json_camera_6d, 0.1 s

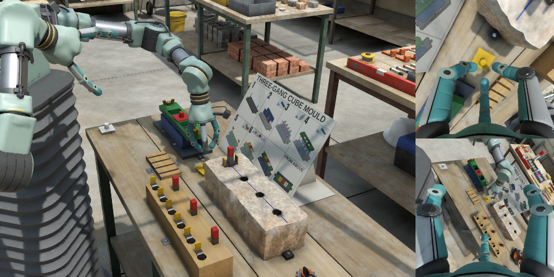R -280 -188 1086, 38 15 91, 89 21 -40, 142, tips 0 -82 147, 71 41 147, -71 41 147. L -8 26 1465, 10 93 34, 6 34 -94, 32, tips 0 24 146, 20 -12 146, -20 -12 147. Base. Camera 831, 0 -87 -49
{"right": {"position": [-0.280, -0.188, 1.086], "rotation": [0.254, -0.966, 0.058, 0.890, 0.210, -0.404], "gripper": 0.142, "thumb": [0.000, -0.082, 0.147], "index": [0.071, 0.041, 0.147], "middle": [-0.071, 0.041, 0.147]}, "left": {"position": [-0.008, 0.026, 1.465], "rotation": [0.993, -0.117, 0.019, 0.058, 0.340, -0.939], "gripper": 0.032, "thumb": [0.000, 0.024, 0.146], "index": [0.020, -0.012, 0.146], "middle": [-0.020, -0.012, 0.147]}, "base": [0.000, 0.000, 0.000]}

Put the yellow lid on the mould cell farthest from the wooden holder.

{"right": {"position": [-0.280, -0.189, 1.086], "rotation": [0.253, -0.966, 0.058, 0.890, 0.209, -0.404], "gripper": 0.142, "thumb": [0.000, -0.082, 0.147], "index": [0.071, 0.041, 0.147], "middle": [-0.071, 0.041, 0.147]}, "left": {"position": [-0.007, 0.045, 1.471], "rotation": [0.993, -0.118, 0.019, 0.058, 0.336, -0.940], "gripper": 0.032, "thumb": [0.000, 0.024, 0.146], "index": [0.021, -0.013, 0.146], "middle": [-0.021, -0.012, 0.146]}, "base": [0.000, 0.000, -0.001]}
